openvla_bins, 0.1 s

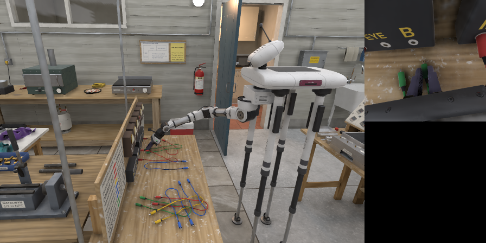R -277 214 1791, -64 76 12, -24 -35 91, 13. Base. Camera 889, 1 -93 -37

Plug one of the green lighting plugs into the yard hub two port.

133 115 128 128 128 128 0 128 128 128
